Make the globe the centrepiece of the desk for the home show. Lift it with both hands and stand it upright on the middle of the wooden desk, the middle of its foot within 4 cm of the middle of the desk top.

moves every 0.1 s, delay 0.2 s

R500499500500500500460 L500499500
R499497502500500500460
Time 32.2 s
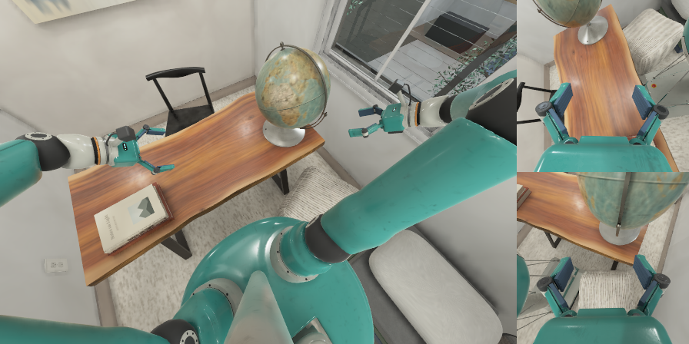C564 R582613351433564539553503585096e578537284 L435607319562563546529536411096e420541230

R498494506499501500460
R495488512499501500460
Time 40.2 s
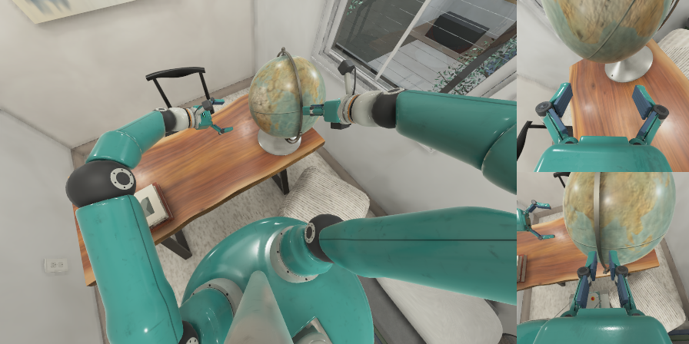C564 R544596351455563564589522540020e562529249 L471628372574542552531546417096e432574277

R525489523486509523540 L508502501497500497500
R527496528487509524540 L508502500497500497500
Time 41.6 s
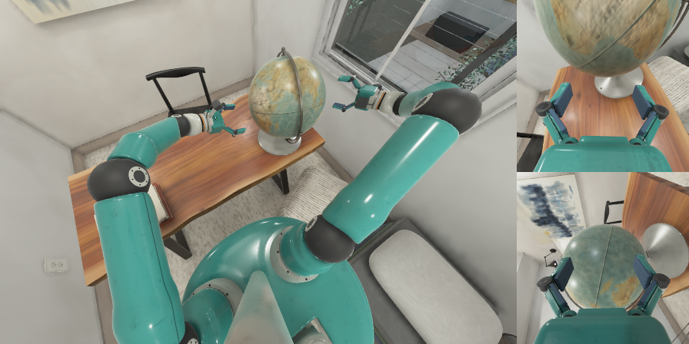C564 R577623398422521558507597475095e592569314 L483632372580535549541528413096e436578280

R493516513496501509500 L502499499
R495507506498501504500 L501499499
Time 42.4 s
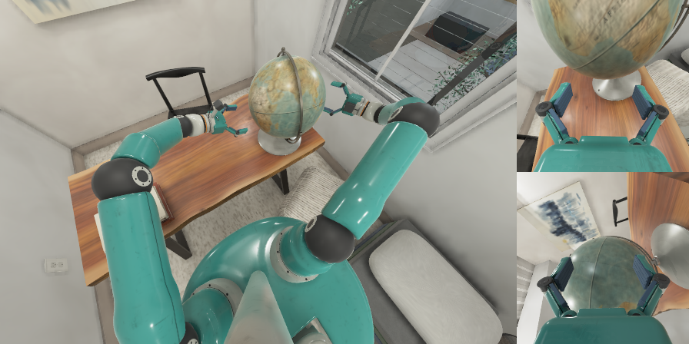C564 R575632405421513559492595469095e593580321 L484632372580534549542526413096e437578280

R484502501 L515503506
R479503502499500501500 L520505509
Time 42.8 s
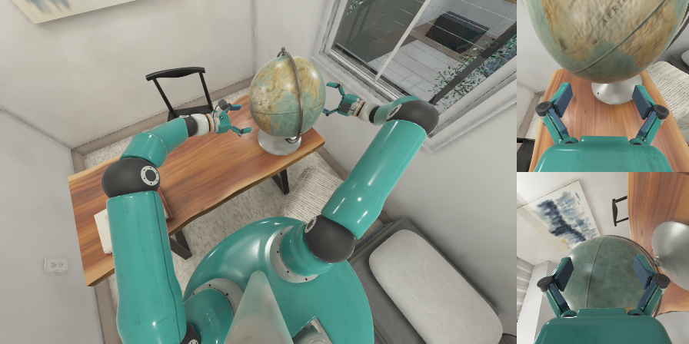C564 R568633405420513559491594468095e591579322 L490634375581534548542525413096e441582283

R487500501 L513501505
R492499500 L508500503
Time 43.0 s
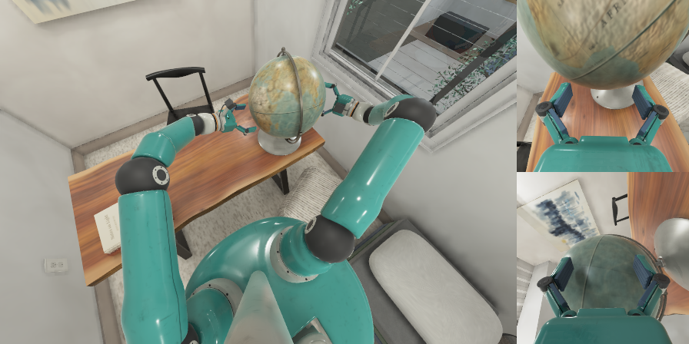C564 R564634406420513559491594468095e589578322 L494635377581534548542525413096e444584284

R495499499 L505499502
hold
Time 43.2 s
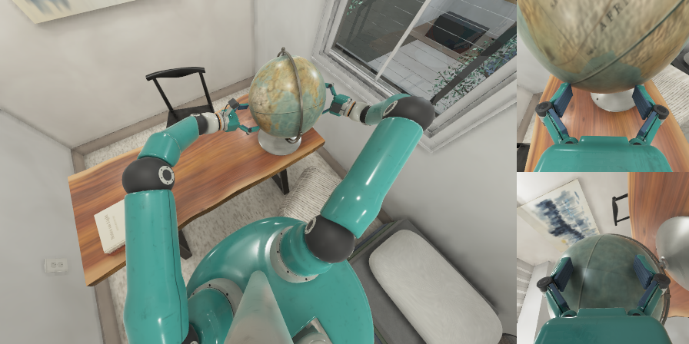C564 R563634406421513560491594468096e588577323 L495636378581534549542525413096e445585285

hold
R494496498 L506495501
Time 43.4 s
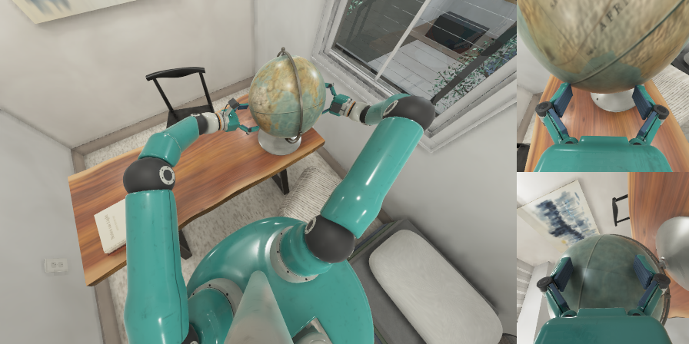C564 R563634406421513560491594468096e588577323 L495636378581534549542525413096e444585285

R493492498 L507490502
R493482498 L507481501
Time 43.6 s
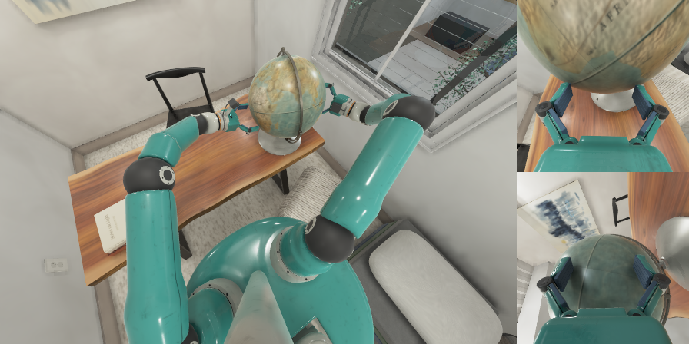C564 R563634406421513560491594468096e588577322 L495636378581534548542525413096e445585285

R493473497 L507472500
R493468496 L507466499
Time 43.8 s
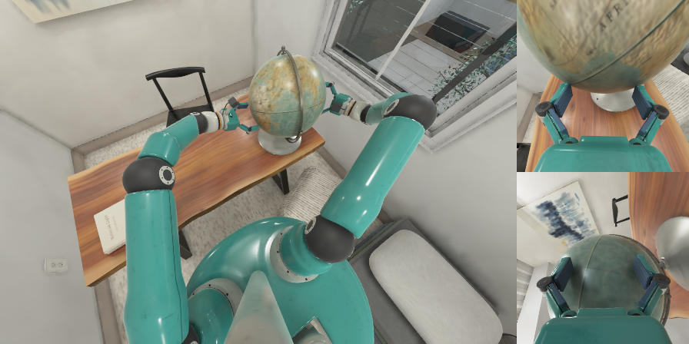C564 R563631406421513560491594468096e588575321 L495633378581534548542525413096e445583283

R493468497 L507466499
R494474497 L507473500
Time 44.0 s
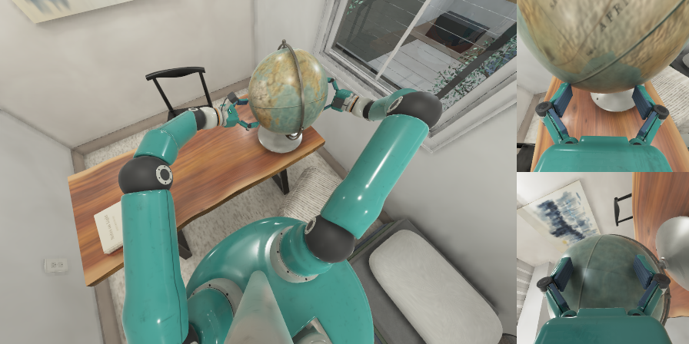C564 R563625406421513560491594468096e587571320 L495627378581534548542525413096e445580283

R494482497 L507481500
R494489497 L507488500
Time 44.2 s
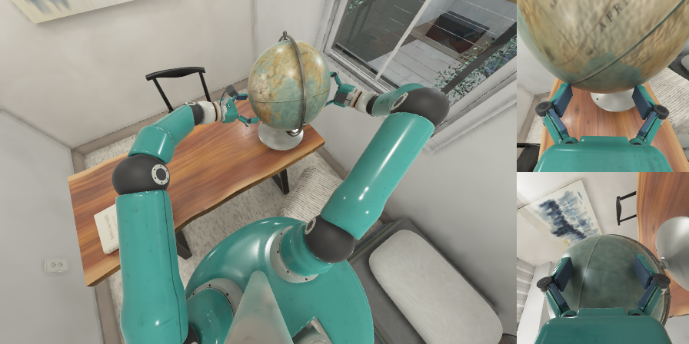C564 R563620406421513560491594468096e586568318 L495622378581534548542525413096e445578282

hold
hold
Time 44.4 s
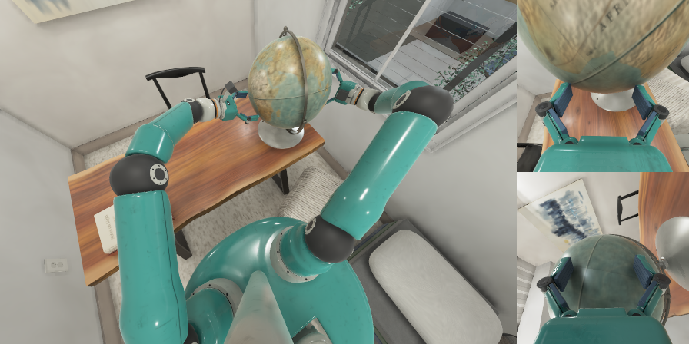C564 R563618406421513560491594468096e586567318 L495620378581534548542525413096e445577282

hold
R490496496 L503494499
R485496495 L499494497
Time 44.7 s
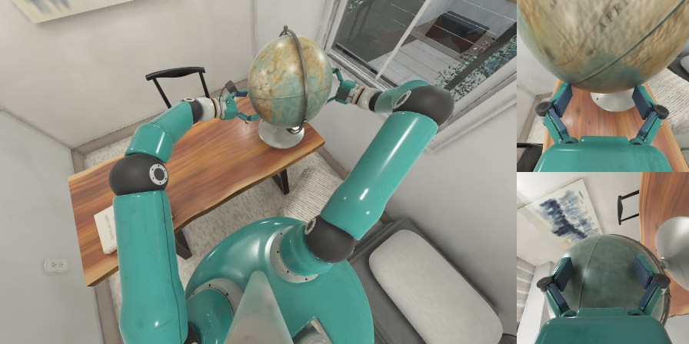C564 R563618406421513560491594468096e586567318 L495620378581534548542525413096e445577281

R477496493501497500500 L492494494500499500500
R471495491 L485495491500498500500
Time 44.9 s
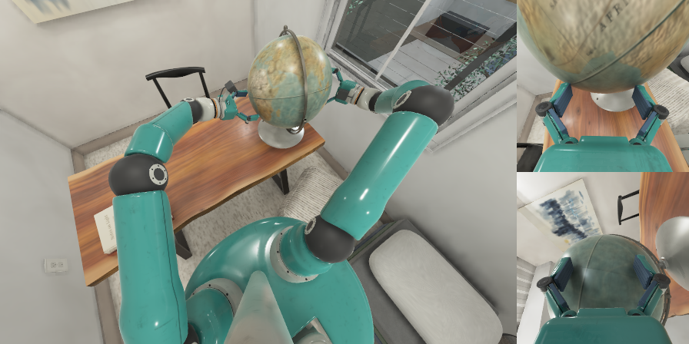C564 R562618406421513560491594468096e585566317 L494620378581534548542525413096e444576281

R463495489501496500500 L478494488501498499500
R456495487 L472494486501498499500
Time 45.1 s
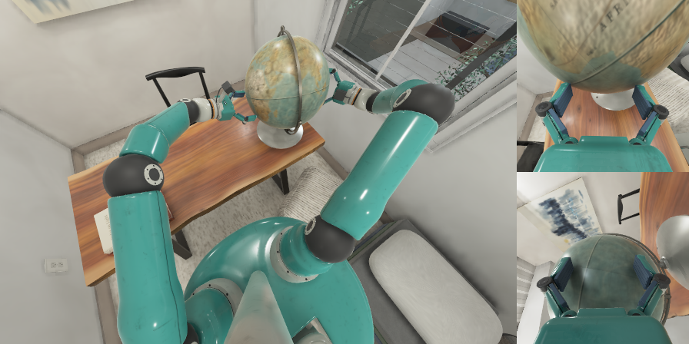C564 R558618405421513560491594468096e584565317 L490620376580535549543525413096e441574279

R453496485500496500500 L468495485500498499500
R452496485500496500500 L468495484500498500500
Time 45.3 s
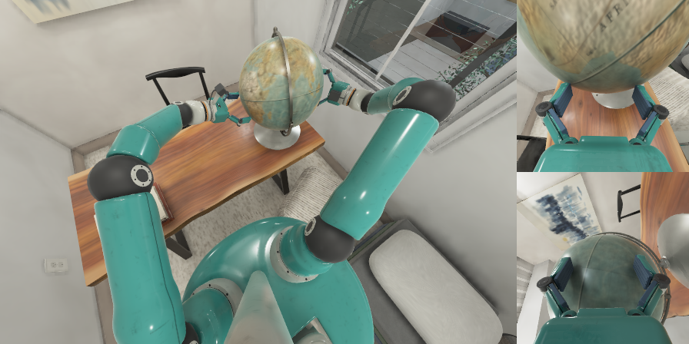C564 R550618403420513559492594468096e581562317 L484620373579534550544525414096e436571276

R453496485501496500500 L468495484500498500500
R453496485501495501500 L468495484501498500500
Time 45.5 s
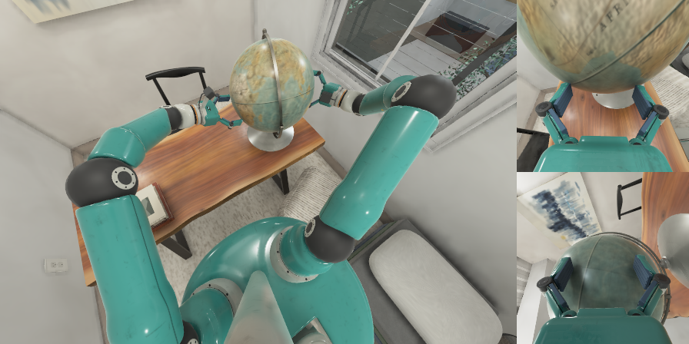C564 R542618401419513558493594467096e578559316 L475620370579534551545525414096e431569273

R453496485 L468495484500498499500
R453495485500496500500 L468495485500498499500
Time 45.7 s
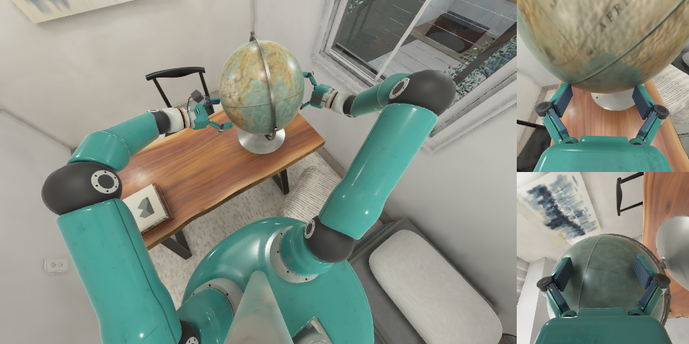C564 R533618398418513556493594468096e575558316 L467620366578534553547525415096e426568270

R453495485500495500500 L468495485500498500500
R453496485 L468495485501498500500
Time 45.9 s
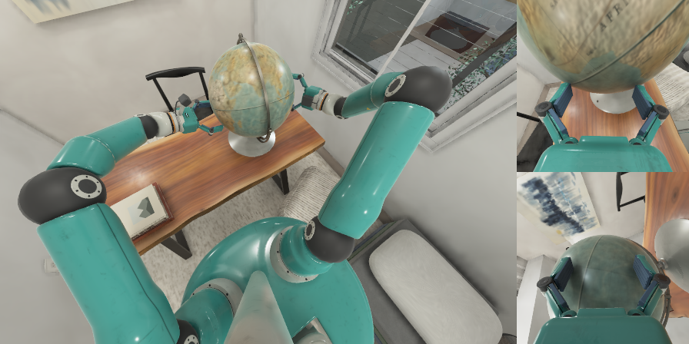C564 R524619396418513555493594467096e572556316 L458620363577534554548525416096e422567267

R453496484501496500500 L468496485501498500500
R453495484501496500500 L468496485500498500500
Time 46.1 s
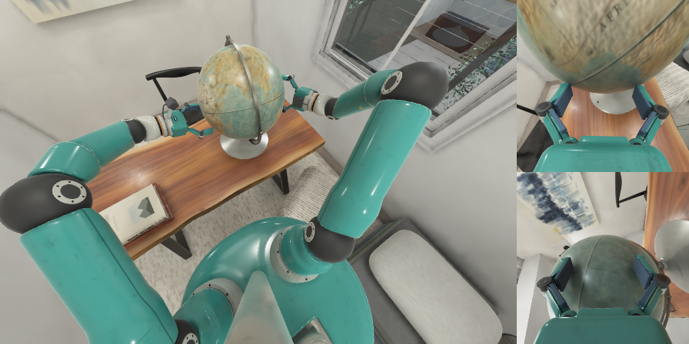C564 R515618394416513553494594467096e569555317 L450620359576534555549525417096e418566264

R453495484500496500500 L468495485500498500500
R453496484500495500500 L469495485501498499500
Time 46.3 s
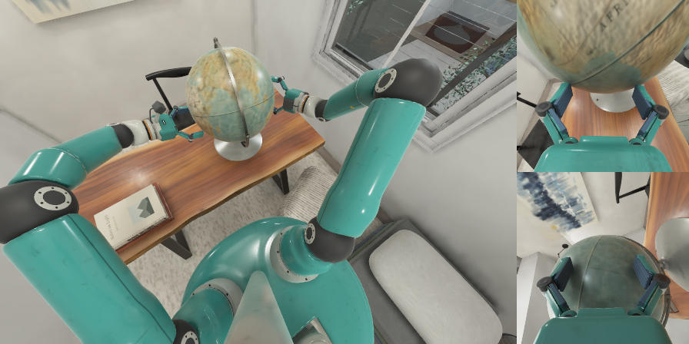C564 R505618391416513552495594468096e565554317 L441620356575534557551525418096e414566260

R453497484 L469496485501498500500
R453497484500496501500 L468496485501498500500
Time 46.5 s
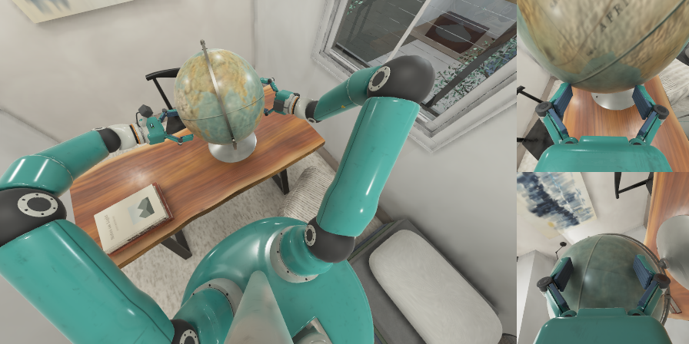C564 R496618389415513551495594467096e561553318 L433620352574535558552525418096e410567257

R453499484500496501500 L469498486501498500500
R455502485500496500500 L470502486501498500500
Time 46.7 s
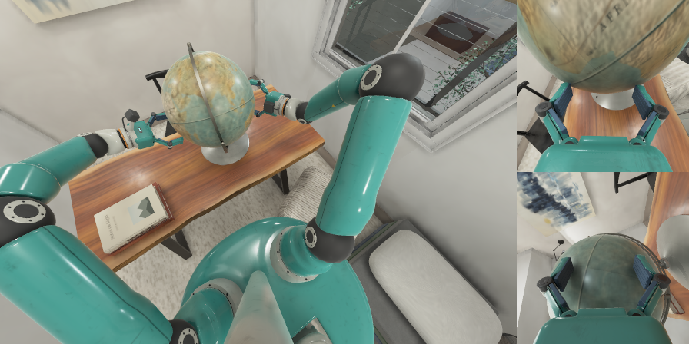C564 R487619386414513549496594467096e557553319 L424620349573534559554525419096e407567254

R459508485500496500500 L474509488500498500500
R465514487 L480514491
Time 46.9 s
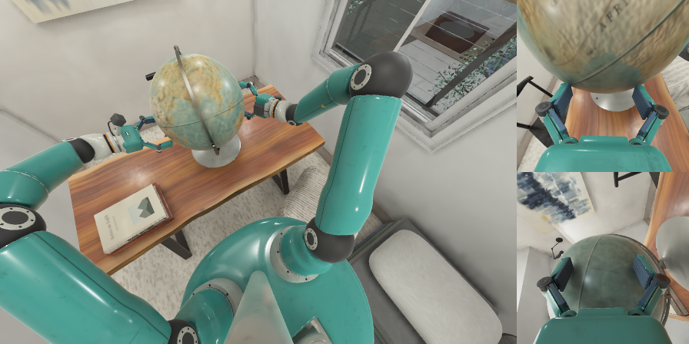C564 R478619384413513548496594467096e553554321 L416621345572534561555525420096e404569252

R477518490501497501500 L490518495
R487520493 L500520499501500500500
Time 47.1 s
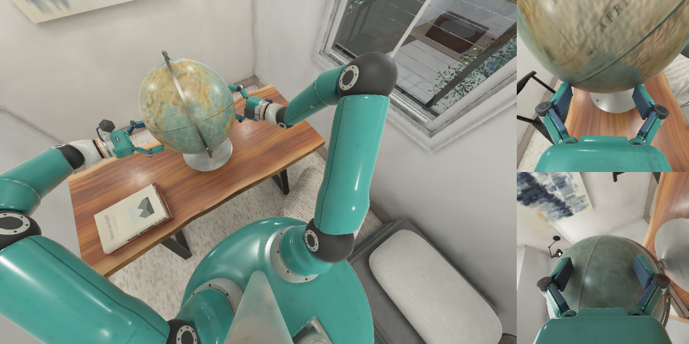C564 R471623382413513547497594467096e548556324 L409624342571535561556525421096e401572251

R493517495 L506517501
R495513495500498500500 L507513501
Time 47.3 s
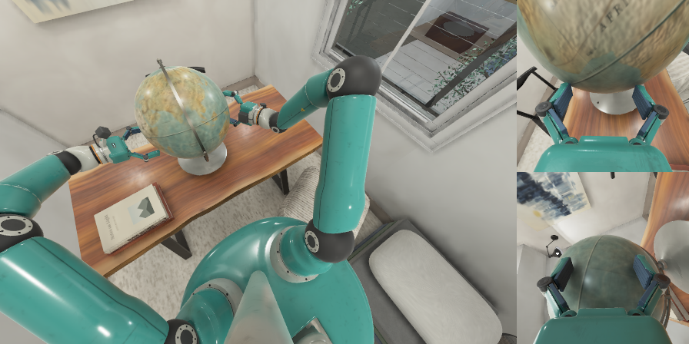C564 R468628381412513546497594467096e547560327 L406630341571534562556525421096e400576252

R495507494 L507507501
R495504495 L508503502
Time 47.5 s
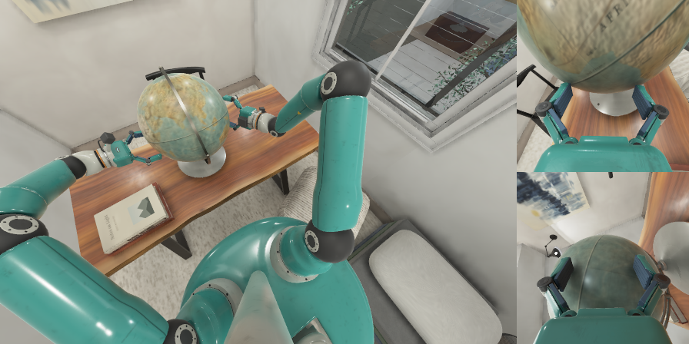C564 R467632381412513546497594467096e546563328 L406634341571534562557525422096e399578252

L508500502
R495500495
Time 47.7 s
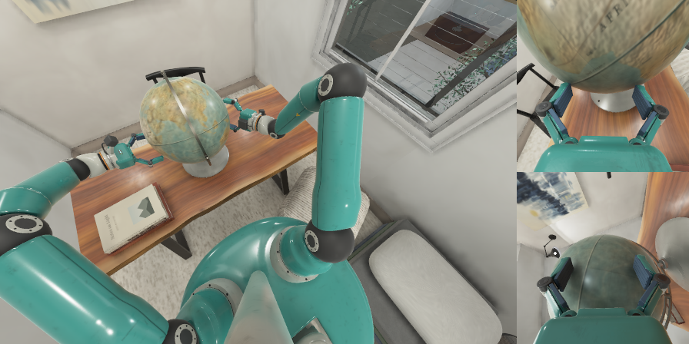C564 R467634381412513546496594467096e545564329 L406636341571534562557525422096e398579253

hold
hold
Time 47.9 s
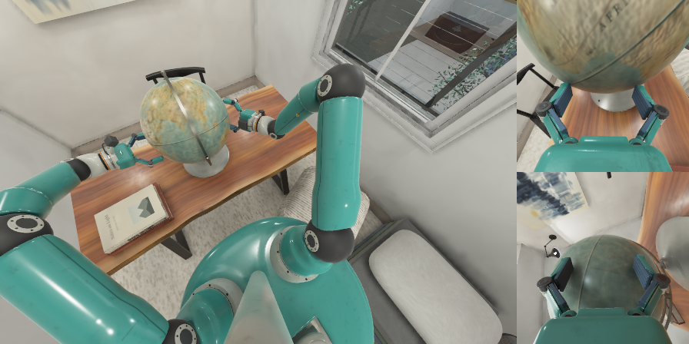C564 R467634381412513546497594467096e545564330 L406636341571534562557525422096e398579253

R500500495 L504499500
R506500495 L499498496
R518498496 L490496488
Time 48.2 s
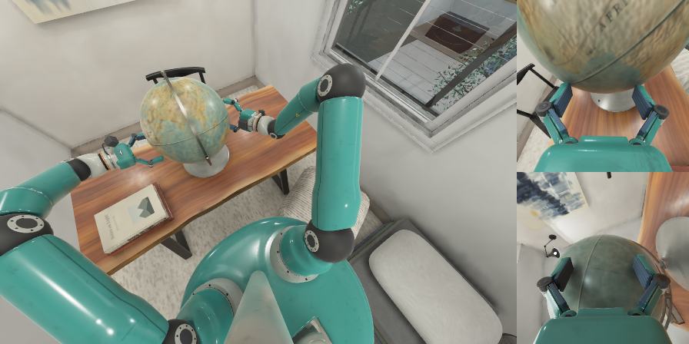C564 R468634381412513545497594467096e546564329 L406636341571534562557525422096e398579253

R530495497 L481493479
R537496493 L479492471
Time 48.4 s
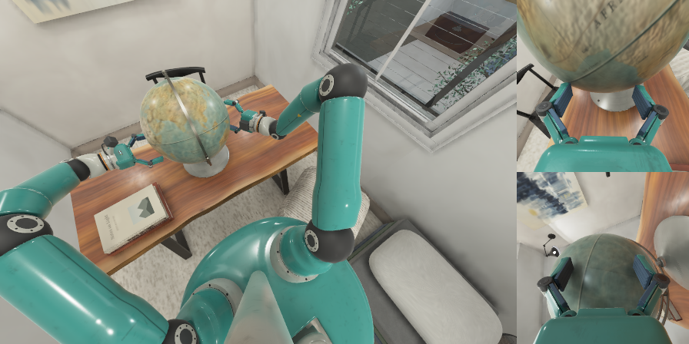C564 R471634380411513545497594467095e548563329 L404635339571534562556525421096e397578251

R539496488 L481493466
R538496484 L486494464
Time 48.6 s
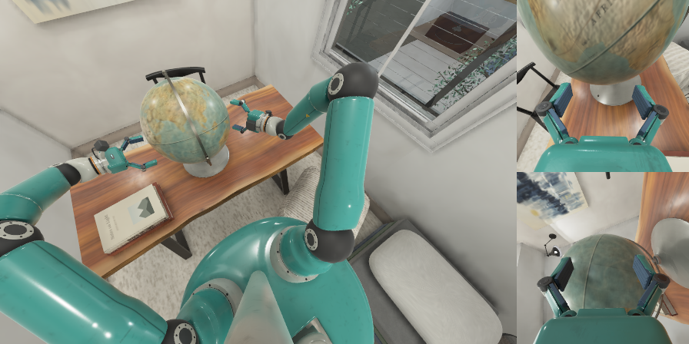C564 R479633379411513545497594467095e553562328 L399634333571534562557525421096e395577247

R534497482 L492495466
R525498485 L496496474
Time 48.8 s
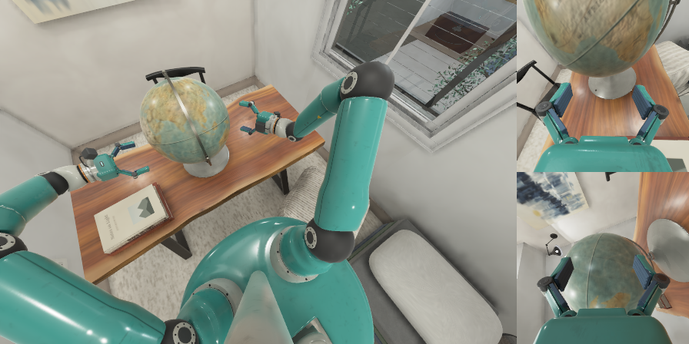C564 R487633375411513545497594467095e559560325 L396633325571534562557525422096e394574242

R515498490 L498497484
R506499495 L499498492
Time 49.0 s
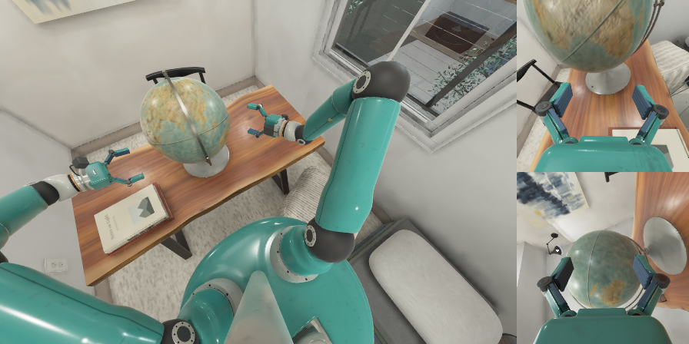C564 R493633372411513545497594467095e563559323 L395632319571534562557526422096e393572238

hold
hold
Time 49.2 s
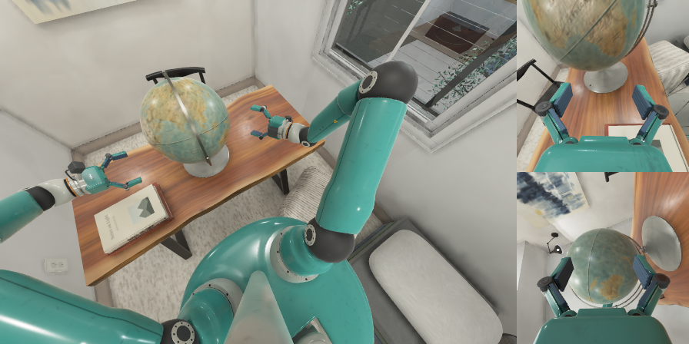C564 R495633371411513545497594467095e564559323 L394632317571534562557525422096e393571237

L501499500
hold
hold
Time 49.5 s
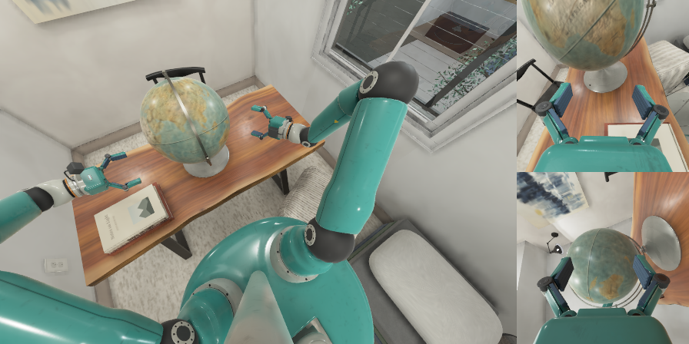C564 R495633371411513544497594467095e564559323 L394632317571534562556525421096e393571237

R501498499
hold
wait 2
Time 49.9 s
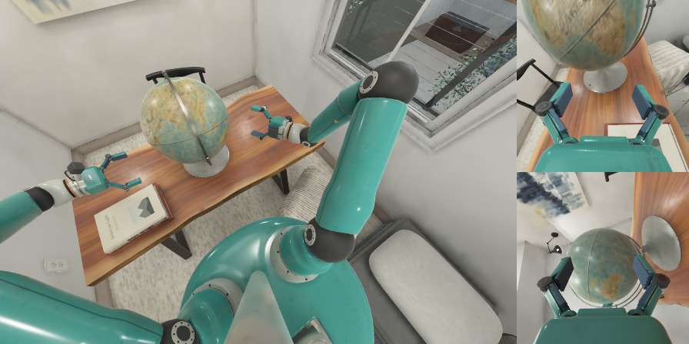C564 R495633370411513544497594467095e564558322 L394632317571534562556525421096e393571237

hold
hold
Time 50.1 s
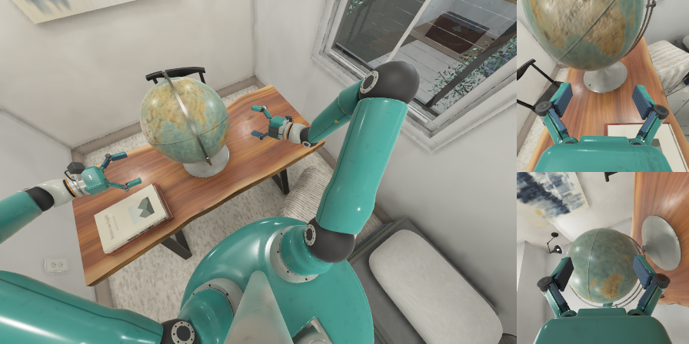C564 R495632370411513544497594467095e564558322 L394632317571534562556525421096e393571237

hold
hold
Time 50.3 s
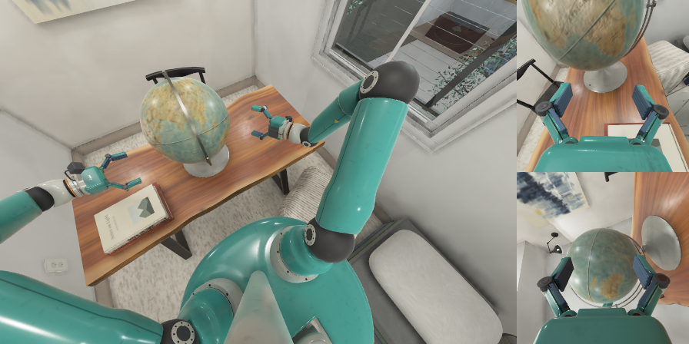C564 R495632370411513544497594467095e564558322 L394632317571534562556525421096e393571237

hold
hold
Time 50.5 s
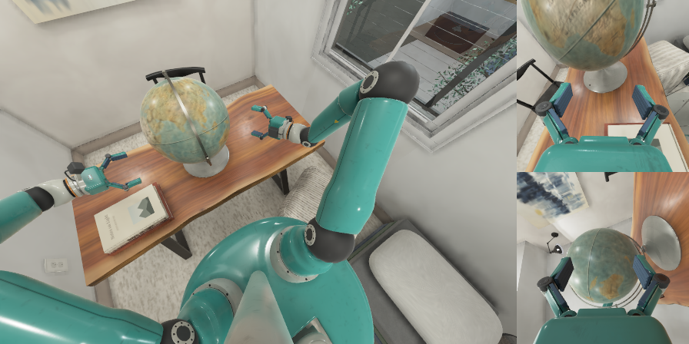C564 R495632370411513544497594467095e564558322 L394632317571534562556525421096e393571237

hold
hold
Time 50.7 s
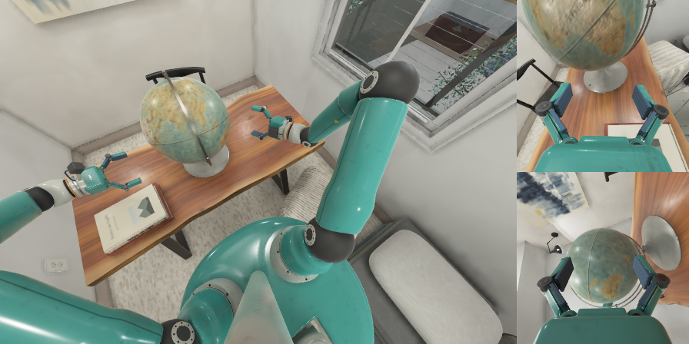C564 R495632370411513544497594467095e564558322 L394632317571534562556525421096e393571237

done
